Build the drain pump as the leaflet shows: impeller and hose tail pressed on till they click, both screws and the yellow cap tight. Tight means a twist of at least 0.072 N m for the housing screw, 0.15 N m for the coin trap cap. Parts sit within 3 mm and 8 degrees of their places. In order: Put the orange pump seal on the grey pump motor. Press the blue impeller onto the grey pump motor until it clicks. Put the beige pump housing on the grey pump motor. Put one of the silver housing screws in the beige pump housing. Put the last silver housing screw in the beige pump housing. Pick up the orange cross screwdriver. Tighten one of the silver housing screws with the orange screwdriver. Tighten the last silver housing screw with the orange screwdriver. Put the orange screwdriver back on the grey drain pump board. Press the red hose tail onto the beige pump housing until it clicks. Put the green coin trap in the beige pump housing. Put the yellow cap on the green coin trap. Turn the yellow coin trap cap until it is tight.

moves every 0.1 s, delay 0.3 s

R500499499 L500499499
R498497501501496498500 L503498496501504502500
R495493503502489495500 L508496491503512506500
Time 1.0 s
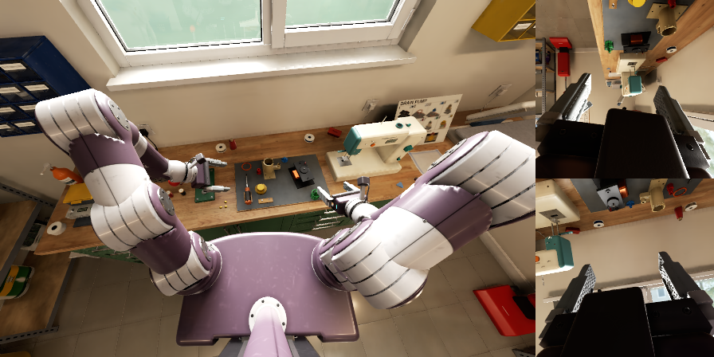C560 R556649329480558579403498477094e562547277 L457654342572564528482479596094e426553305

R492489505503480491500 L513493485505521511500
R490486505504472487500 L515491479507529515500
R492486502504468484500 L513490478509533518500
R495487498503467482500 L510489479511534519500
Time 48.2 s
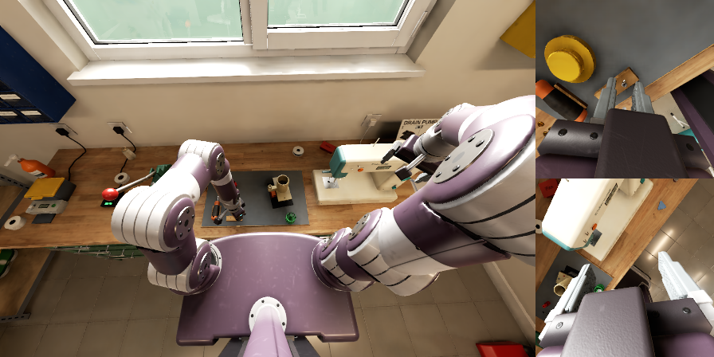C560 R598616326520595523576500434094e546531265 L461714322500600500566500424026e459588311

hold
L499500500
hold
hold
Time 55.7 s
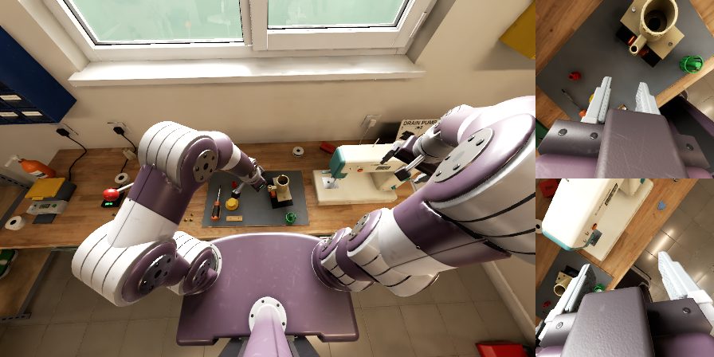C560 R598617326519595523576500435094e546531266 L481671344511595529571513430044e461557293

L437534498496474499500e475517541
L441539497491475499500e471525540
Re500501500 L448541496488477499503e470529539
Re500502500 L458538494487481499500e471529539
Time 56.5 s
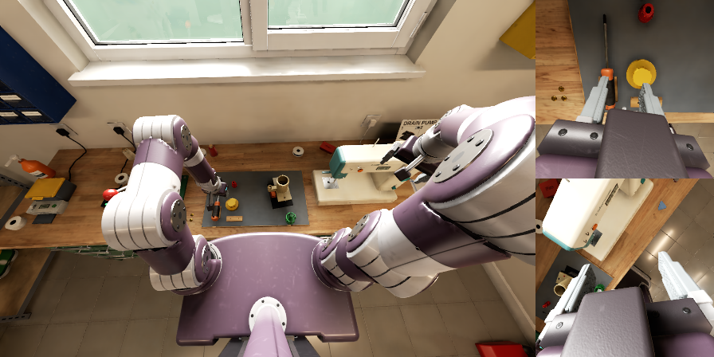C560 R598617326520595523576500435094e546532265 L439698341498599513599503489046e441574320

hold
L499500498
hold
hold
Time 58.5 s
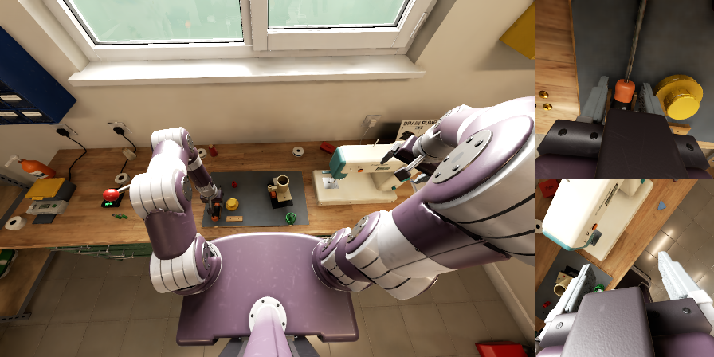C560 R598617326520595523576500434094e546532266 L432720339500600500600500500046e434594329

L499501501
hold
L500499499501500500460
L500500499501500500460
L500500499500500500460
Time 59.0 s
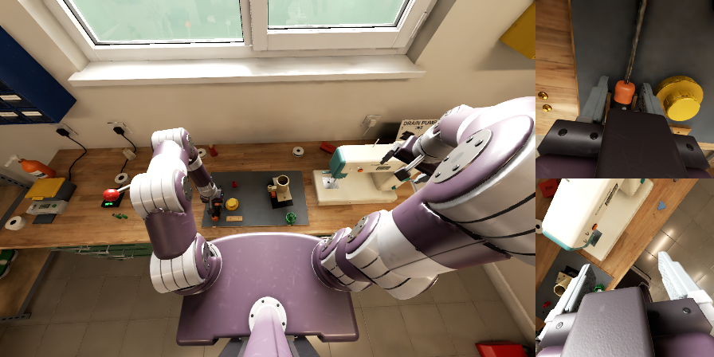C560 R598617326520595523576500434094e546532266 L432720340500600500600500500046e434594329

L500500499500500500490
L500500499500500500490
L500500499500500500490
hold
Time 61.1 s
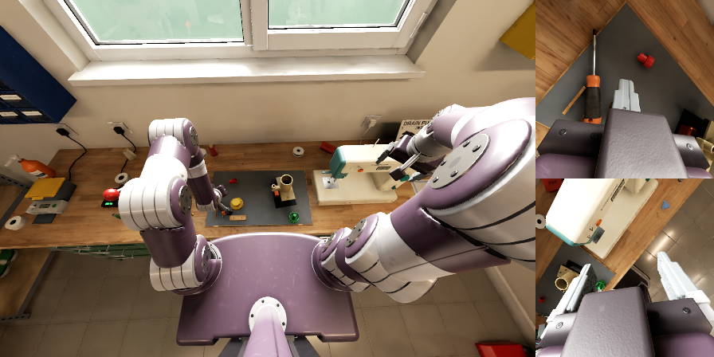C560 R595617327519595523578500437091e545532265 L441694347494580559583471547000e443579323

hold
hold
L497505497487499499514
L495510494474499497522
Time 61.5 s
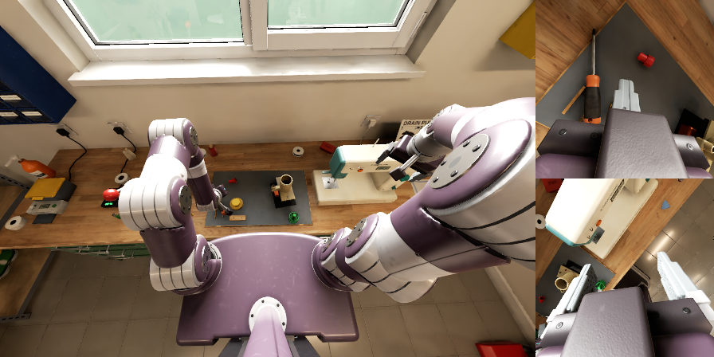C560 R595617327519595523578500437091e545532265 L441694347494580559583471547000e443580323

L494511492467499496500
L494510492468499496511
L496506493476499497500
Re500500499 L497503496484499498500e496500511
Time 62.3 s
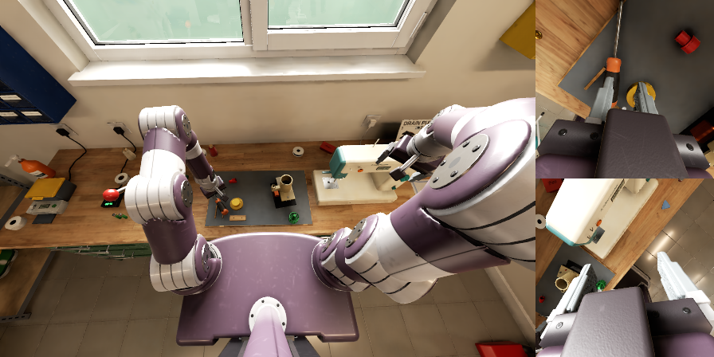C560 R595618327519595523578500437091e545532265 L438700344500600507581496559033e440574328

L499504498492500497509
L493510498496498496500
L488516498499497497500
L491511499501498498500
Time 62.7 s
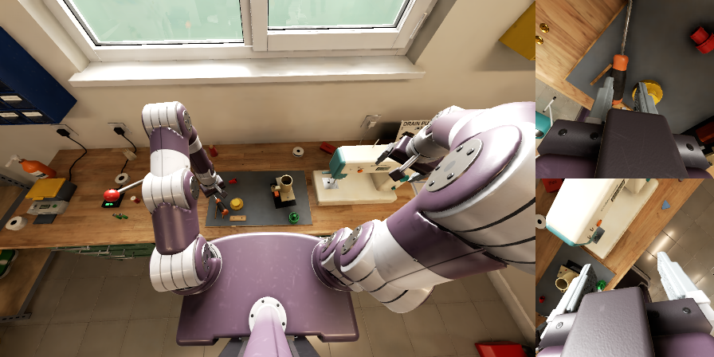C560 R595618327519595523578500437091e545533264 L437703342502600494581502559042e438577332

L496503500
hold
L500499499500500500500
hold
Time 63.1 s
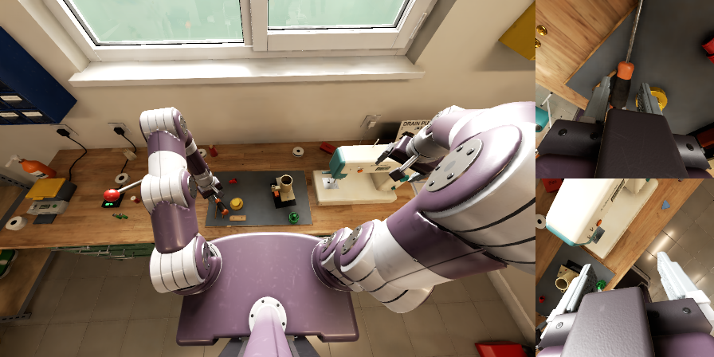C560 R595618327519595523578500437091e546533264 L434707342505600493579500561042e434581333

hold
L499510500501501501500
L498520501
L498523500
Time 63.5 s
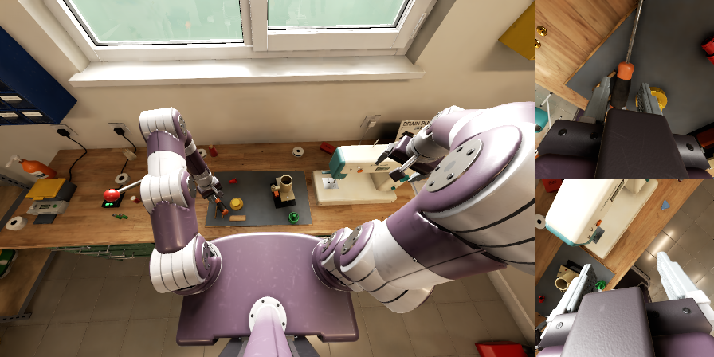C560 R595618327519595523578500437091e545533265 L433707342505600493579500561042e433581333

L499520500
L499515499
L500511499
L500505499
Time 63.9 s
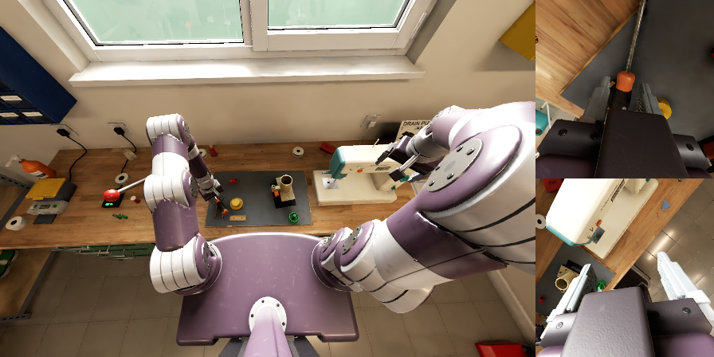C560 R595618327519595523578500437091e545533264 L433716343505600494580500561042e433590336

L500501499501500500500
hold
hold
L500499500
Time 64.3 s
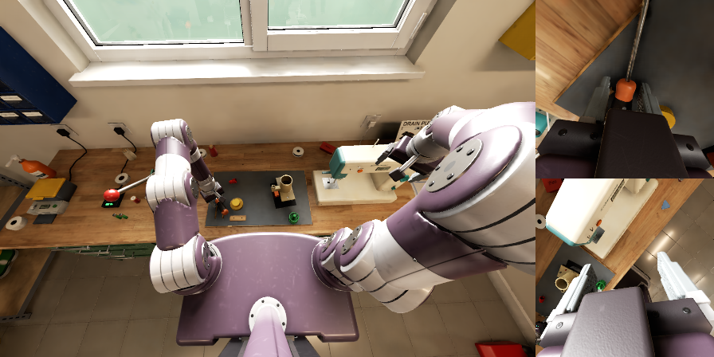C560 R595618327519595523578500437091e545533264 L433719342504600494579500561042e432593336

L500499500500500500460
L500499499500500500460
L500499499500500500469
L500499499
hold
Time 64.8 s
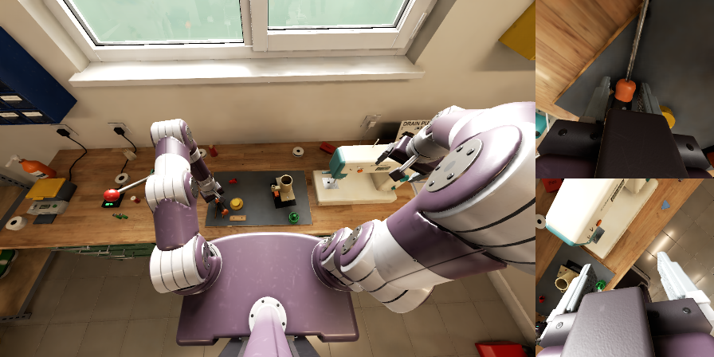C560 R595618327519595523578500437091e545533264 L433719343504600494579500561028e432593336

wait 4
L500499498
hold
hold
hold
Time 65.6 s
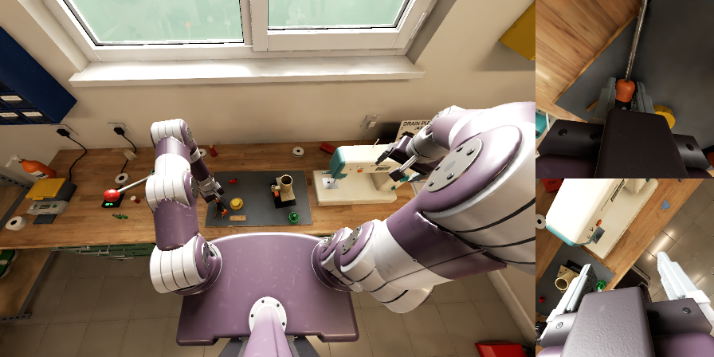C560 R595618327519595523578500437091e545533264 L433719343504600494580500561027e432593336

L502483500502498501500
L505468502504496502500
L509465503507493503500
L511472502508490503500
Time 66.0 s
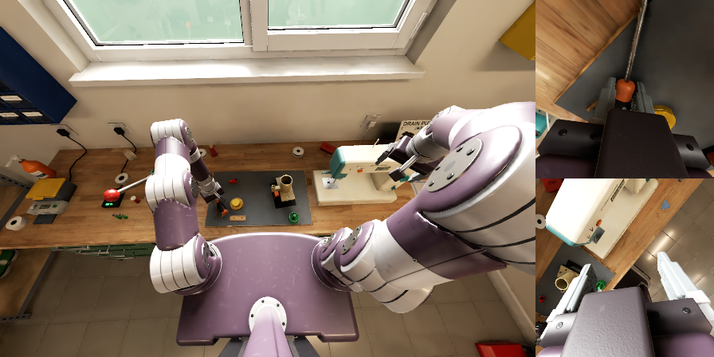C560 R595618327519595523578500437091e545533264 L433719342504600494579500561027e433590336

L511476502510488503500
R500499499500500500497 L511476503510488503500
R491500502500497500500 L515471504512486502500
R480502507501493500507e499500499 L518465506516484500500e522481447
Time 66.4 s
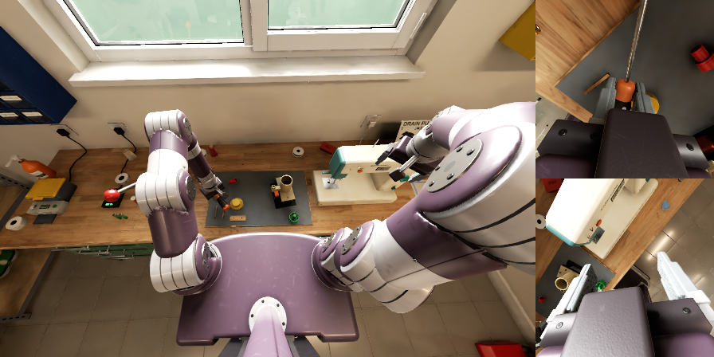C560 R595618327519595523578500437091e545533264 L436706344500600505572497570027e440579326

R471503509501489500490e497497494 L521461507519482499500e522483438
R460504512501485500500e497496494 L524461508521482496500
R451506516501482500500e499497496 L524464508522484494500e513496440
R452506516501482501500e500499498 L517473508521487493500e508497461
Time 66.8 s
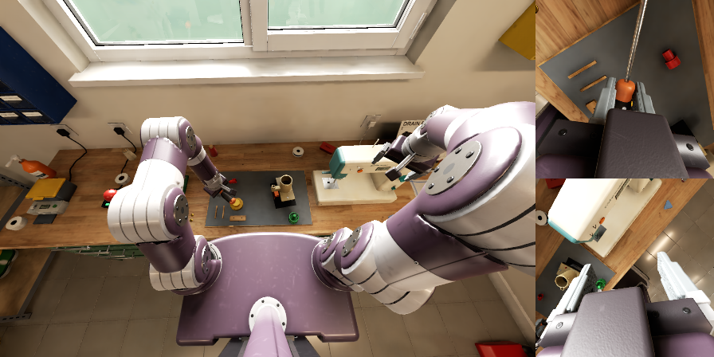C560 R590619329518595524582499442091e544532263 L443693347493596525555482582027e449571306

R460505514501485502500e501500499 L511484507519491493500e504497486
R465504513501486501500e501500501 L509490507517494493500e503499496
R462504514501485501495e501500503 L509490506518494492500e503502498
R451505514501481501500e502499506 L511486506523493488500e503505501
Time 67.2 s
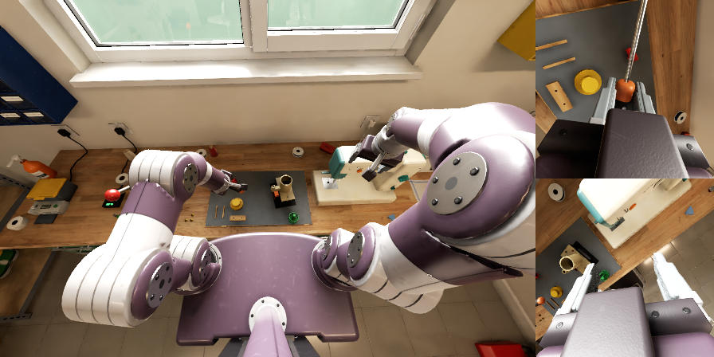C559 R572622336513595528593499463081e544532263 L451680352491585552534454582027e453569291

R441506514501478501497e501500504 L513482506526493484500e504509508
R435507513501477502500e500500513 L514483506525496478500e500512515
R433507511501477502500e499501509 L514486505520501474500e492515521
R433507510501477502500 L513488504514505471500e483513526
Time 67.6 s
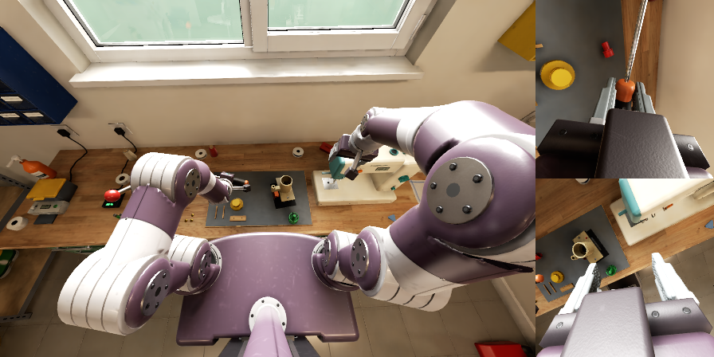C560 R555624341506595531599499485073e545533265 L455676354496567574519428567027e455572291

R432507507500478502496e495501511 L513490502507508469500e475512526
R433505504500479502500 L513490502501510468500e470508520
R433506501501479502500 L513491500497512467500
R434505500501481502500 L513489500495512468500
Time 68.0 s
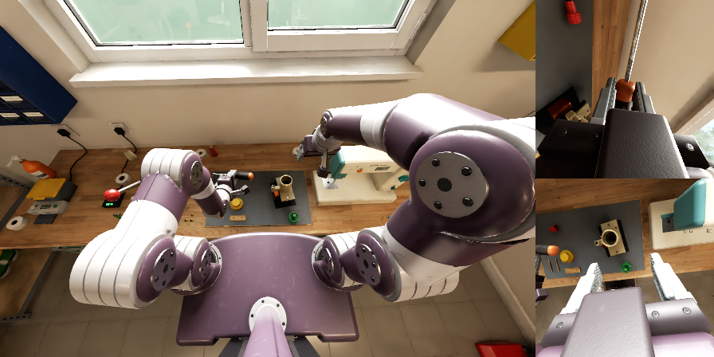C560 R528627345495595532599499517069e543533272 L462670356519544588488412547027e449576300

R435506499500482502496 L513490499493513468500
R438506499500484502500 L513489499492513469500
R446505499501486502500 L512489500492513470500
R458503499501490502500 L512489500491514470500
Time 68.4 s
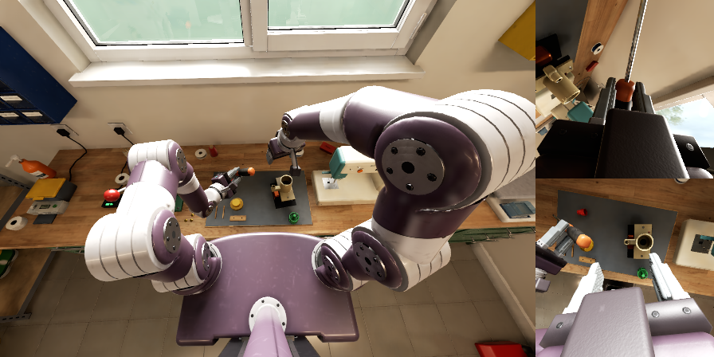C560 R501629347486594530590499543065e535535280 L468665356551532580457428555027e438579305

R471501499500493502500 L511490499492512473500
R486500498 L506494499495507484500
R496499498500499501503
R501499498 L501499499
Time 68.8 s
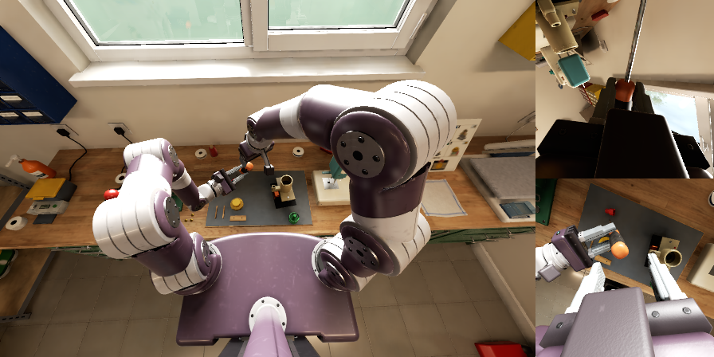C560 R481632347481594528581500558065e528538285 L474661356575513565445459573027e432586312

R501499498500500501496
hold
hold
hold
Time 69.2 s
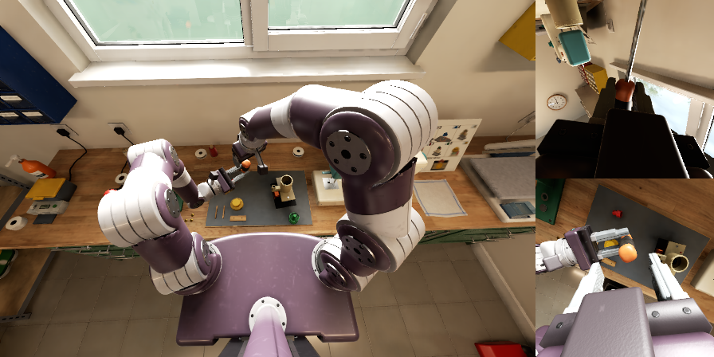C560 R479632346479594527580501560068e527538286 L475660356579507561444466576027e431587313

hold
R502499498
R503498497
hold
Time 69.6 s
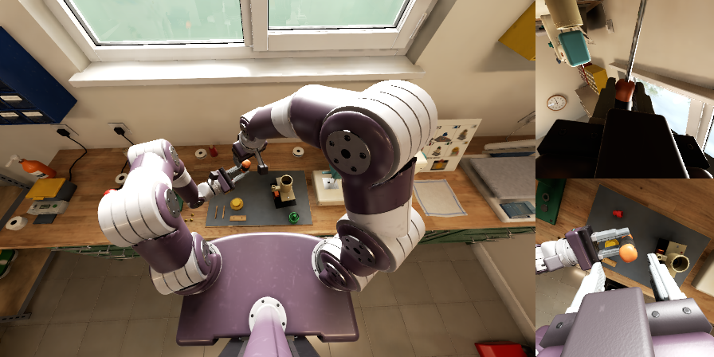C560 R479632347479594527580501560064e527538286 L475660356578507562444466576027e432587312

hold
hold
R500509503499500499500
R500519506498500498497
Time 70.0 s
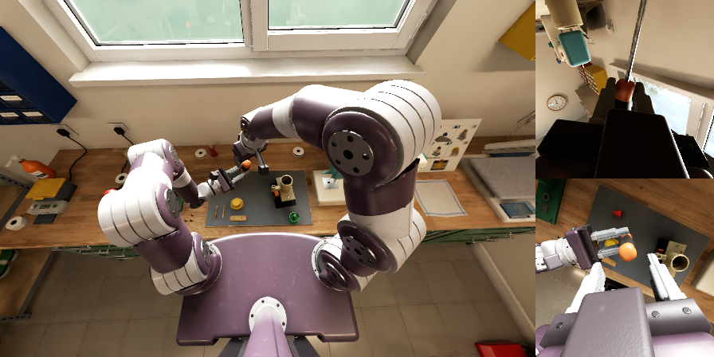C560 R479631346479594527580501560064e528538286 L475660356578507562444466576027e431587313

R499525507498500499507
R497524507500500500496
R497524506
R496524505501500500496
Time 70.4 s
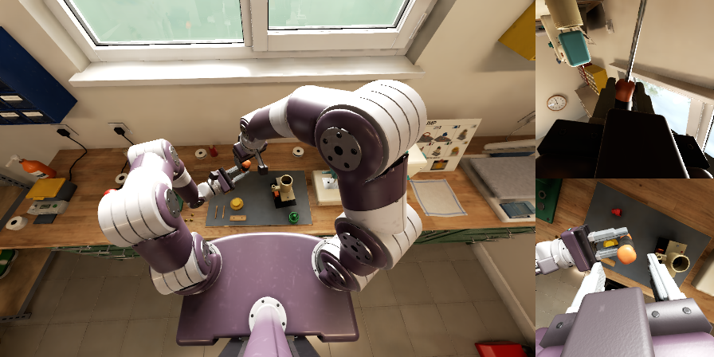C560 R479637348480595525580501560061e524541291 L475660356578507562444466575027e431587313

R496522505
R497519504
R499511502
R500503500
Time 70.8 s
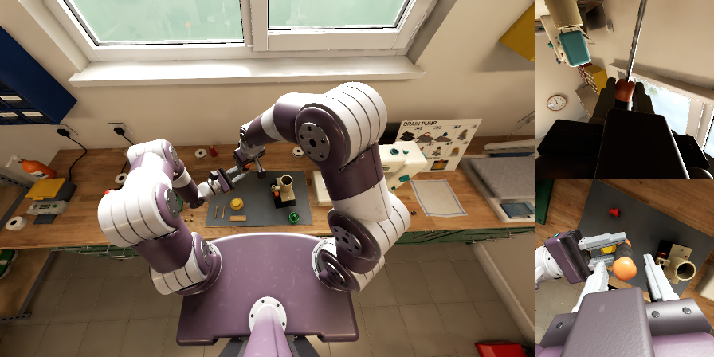C560 R477647351481595525580501560053e519546297 L475660356578507562444466576027e431587312

hold
R501499498500500500460
R501499499500500500460
R501499499500500500461
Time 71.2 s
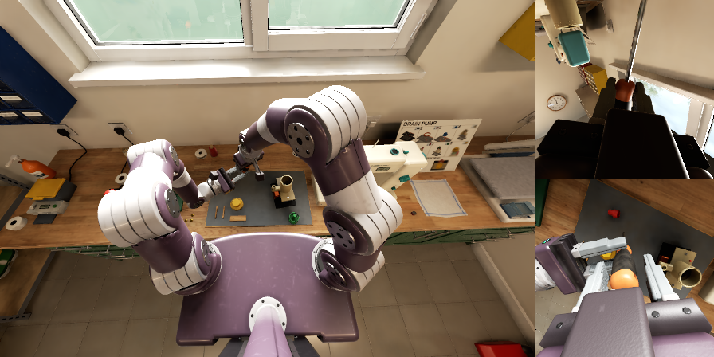C560 R476652352481595525580501560053e518547298 L475660356578507562444466576027e432587312

hold
hold
hold
L501499498501500500527
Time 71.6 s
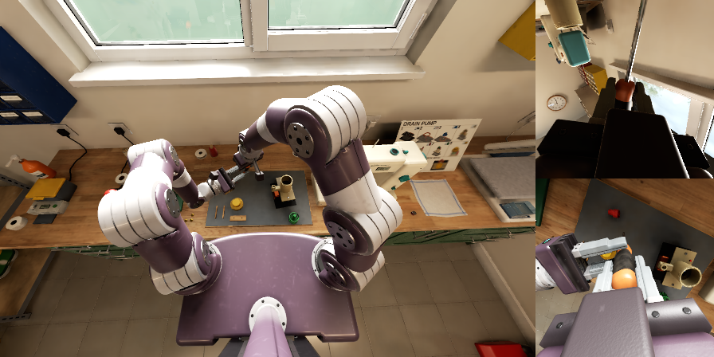C560 R476652352481595525580501560030e518547298 L475660356578507562444466576027e432587312

hold
hold
hold
L496499496
L488498489
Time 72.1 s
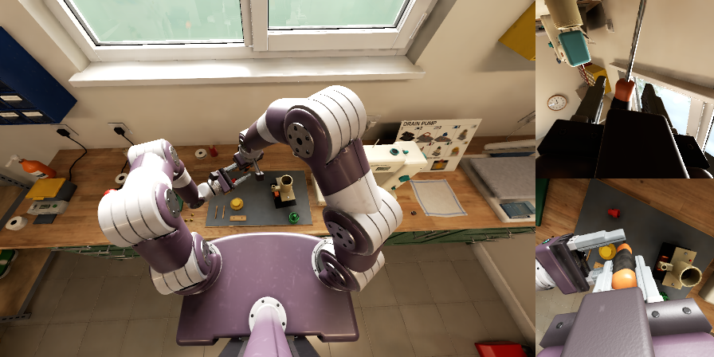C560 R476652352481595525580501560030e518547299 L475660356578507562444466575054e431588312

L481497484
L477497481
R506500501501492497500 L478497481
R516501506503478491500 L482498484
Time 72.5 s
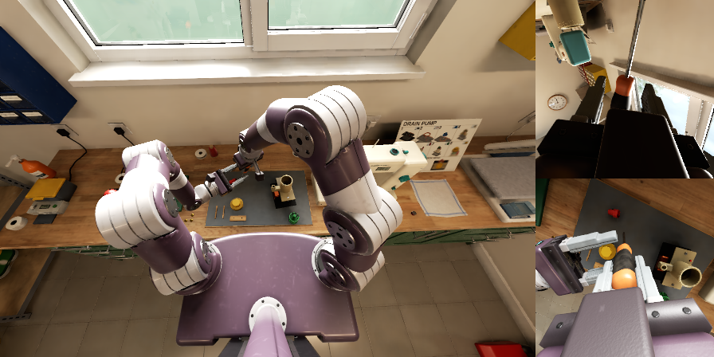C560 R476652352481595525580501560030e518547298 L470659352578507562444466575054e427587310

R524503510503467488500 L489498490
R526503511503463487500
R526503511503463487500 L501499498
R526503510503463487500
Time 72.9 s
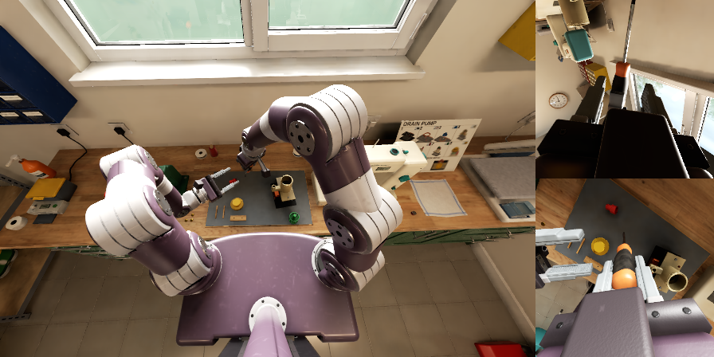C560 R482653355484596522561492579030e520548301 L462659346578507562444466575054e420586306

R527504510502462488500
R527503510501462489500 L500499499
R526503510500462489500
R526503510499462490500
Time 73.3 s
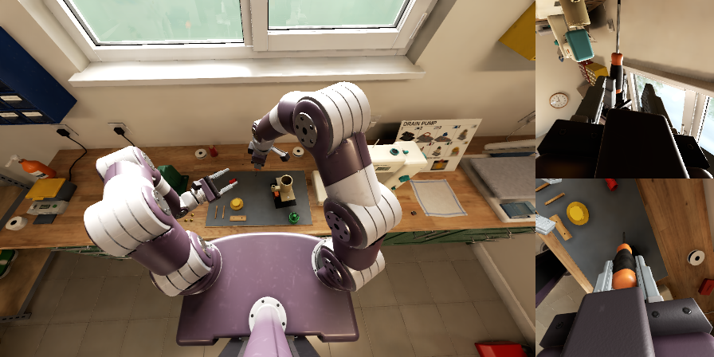C560 R492654359490598517508484598030e522549305 L462659346578507562444466575054e419586305

R526504510498461491500
R526503510498461493500
R526503510497461493500
R527503510497460494500
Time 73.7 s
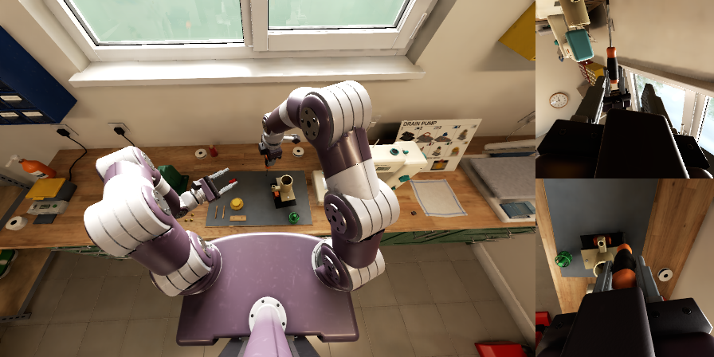C560 R502656364495599510453489588030e525552310 L462659346578507562444466575054e419586305

R525504509497462495500
R523505508497464497500
R517506506497474498500
R509509503499487499500
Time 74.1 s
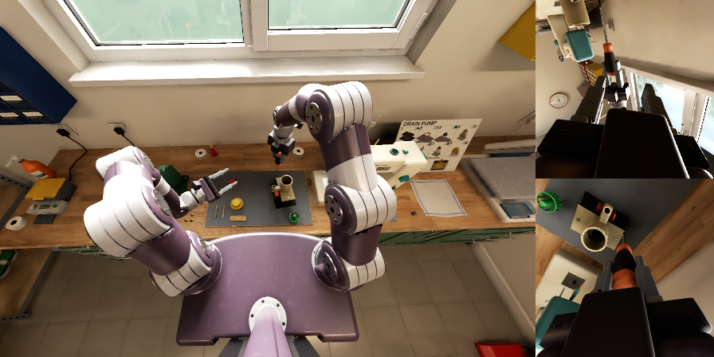C560 R513658368499600503413498548030e529555316 L462659346578507562444466575054e419586305

R503508500
hold
R501500498
hold
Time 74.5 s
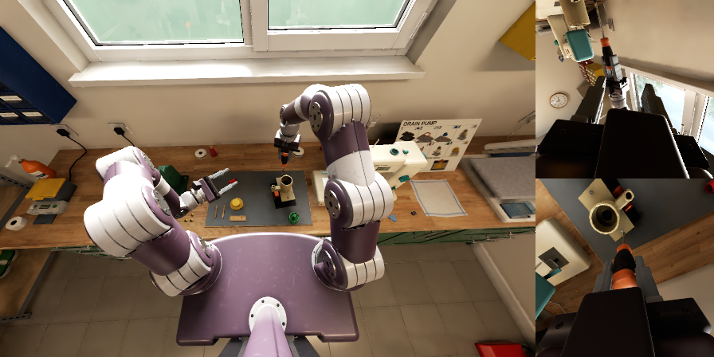C560 R517661370500600500403500526030e530558319 L462659346578507562444466575054e419586305

R501499499
R502500499
R503502499
R504505499
R503506499
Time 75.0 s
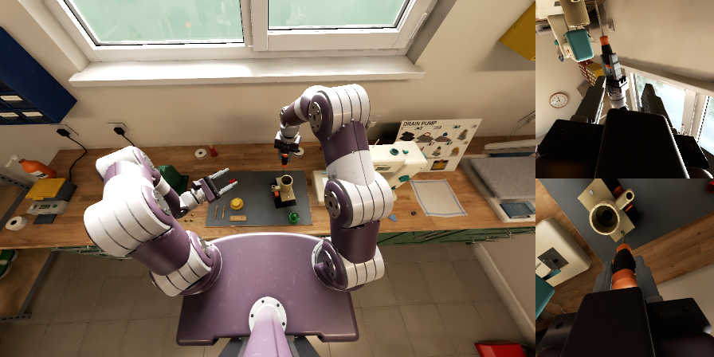C560 R517662370500600500404500526030e530558319 L462659346578507562444466575054e419586305

R502505499
hold
hold
R501502499500514500500
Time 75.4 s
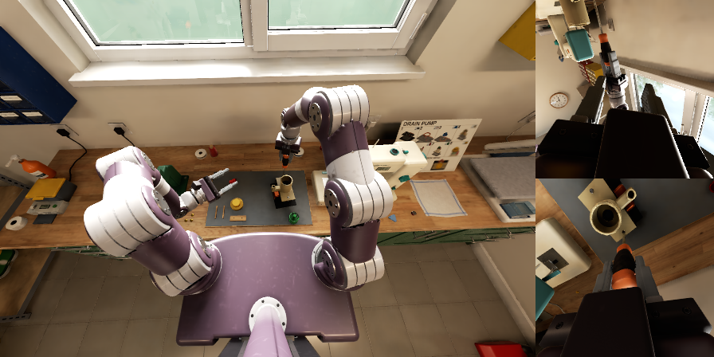C560 R518664370500600500404500526030e531559320 L462659346578507562444466575054e419586305

R502502498500531500500
R502502498500546501500
R503502497500555501500 L501499499
R502502497499561501500
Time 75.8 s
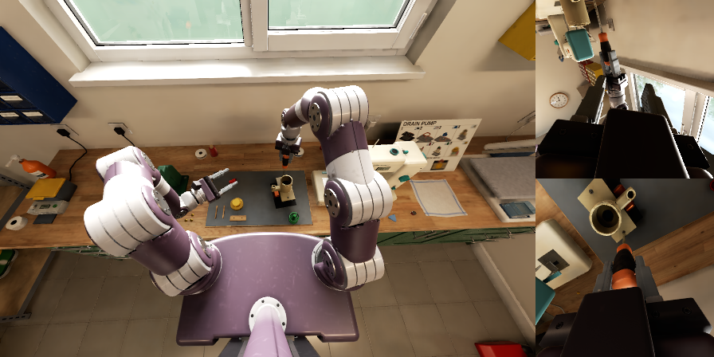C560 R518664370500600500408500539030e531559320 L462659346578507562444466575054e419586305

R502502497499562501500
R502501497499562501500
R501501496500562501500
R501501496500562501500
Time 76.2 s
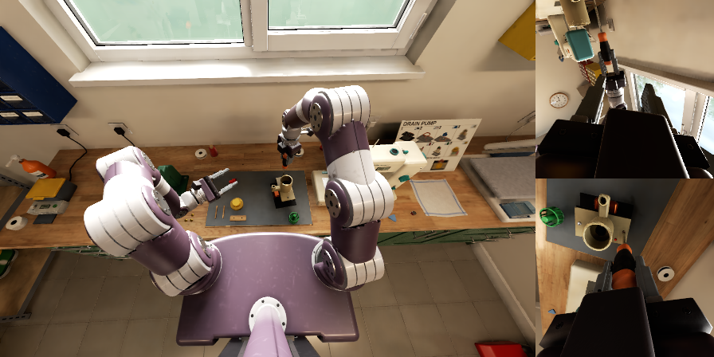C560 R519664370500600500464500593030e531559320 L462659346578507562444466575054e419586305

R500501496499561501500
R500501496499561501500
R500501496499562501500
R499501497499562501500
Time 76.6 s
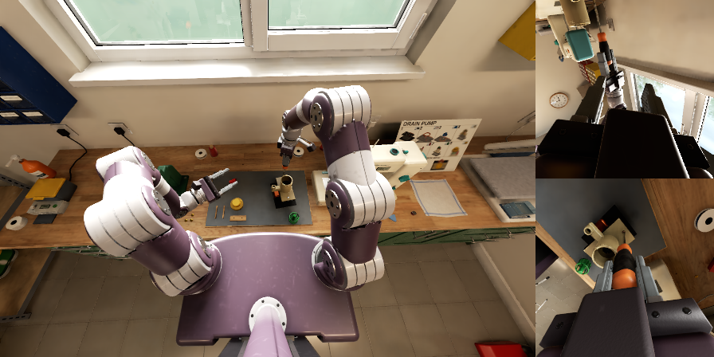C560 R519664369500600501550500587030e531559320 L462659346578507562444466575054e419586305

R499501497499562501500
R499500497499562501500
R499500498499562501500
R499500498499562501500
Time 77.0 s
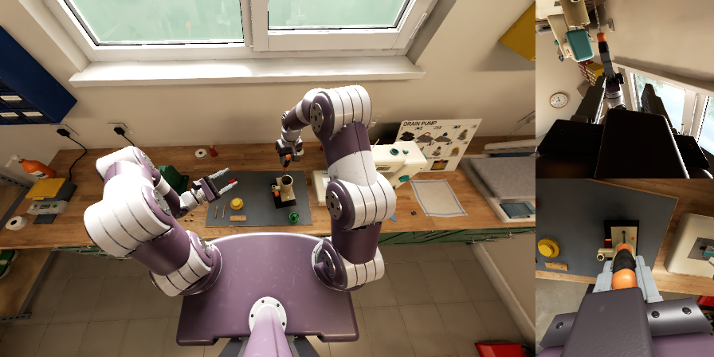C560 R518664368500600500599500516030e531558319 L462659346578507562444466575054e419586305

R499500498499562501500
R500500499499561501500
R500500499499561502500
R501500499499561502500
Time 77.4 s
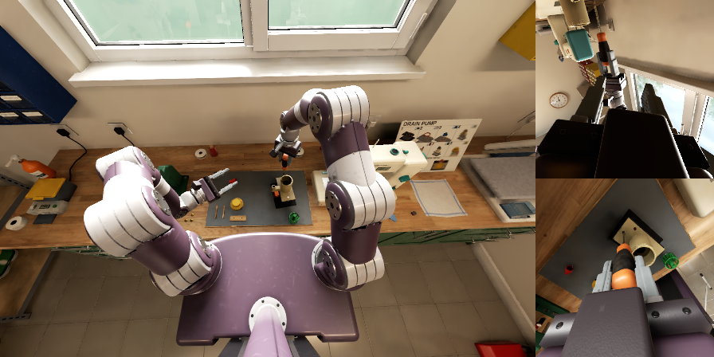C560 R517664368500600501574500433030e530558318 L462659346578507562444466575054e419586305

R501500500499558501500
R500500499499537501500
R500500499499515500500
hold
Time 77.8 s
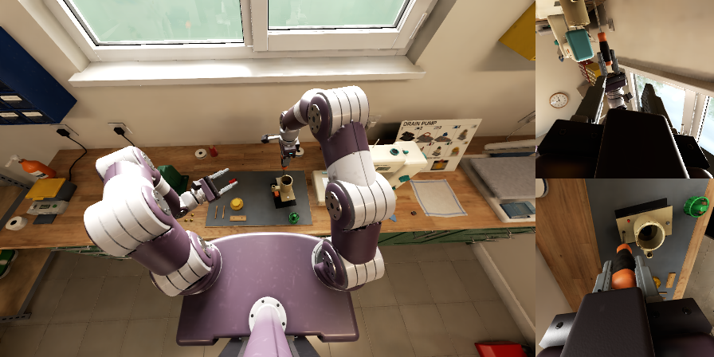C560 R517664368500600501496501400030e530559319 L462659346578507562444466575054e419586305

hold
R501496498499496500500
R501493498499492500500
R501493497499484500500
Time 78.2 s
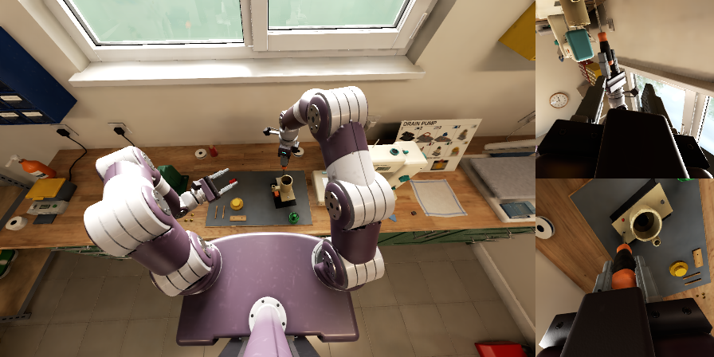C560 R517664369500600501473501404030e530559319 L462659346578507562444466575054e419586305

R501496498500474500500
R501498498501459500500
R502499498501447500500
R502499497500441499500
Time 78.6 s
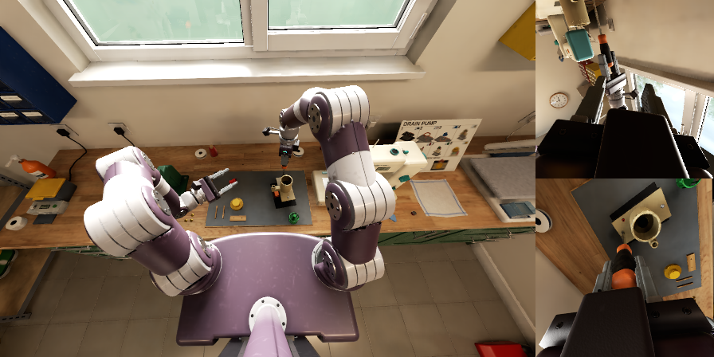C560 R517663368500600499490500400030e530558318 L462659346578507562444466575054e419586305

R503500497500439499500
R503499498501438499500
R503499498501439499500
R503499498500439499500
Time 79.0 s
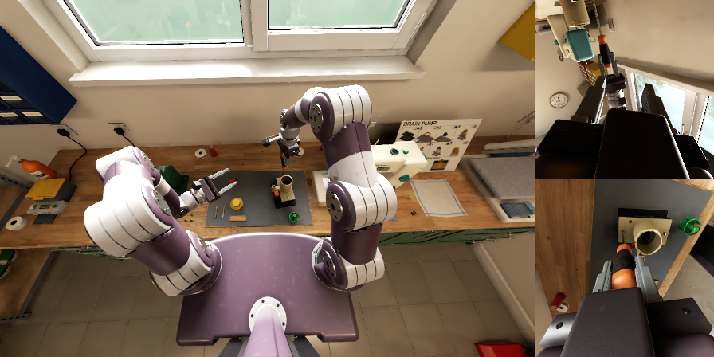C560 R517663368500600500562500422030e531558318 L462659346578507562444466575054e419586305

R503499499500438499500
R503499500501438499500
R503499501501439499500
R502499500501439499500
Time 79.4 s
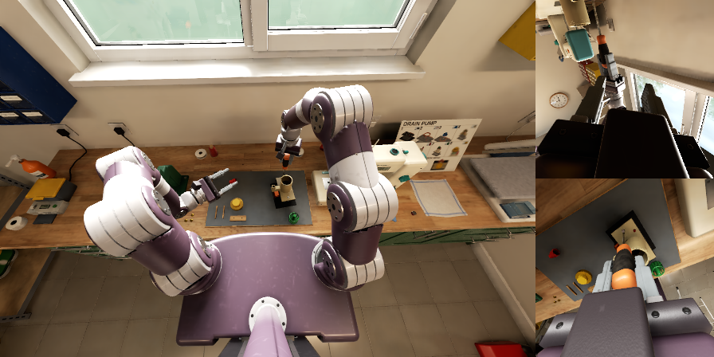C560 R518663367500600500600500499030e531558318 L462659346578507562444466575054e419586305

R502499501501439499500
R501499501501439499500
R501499501501439498500
R501499501501439499500
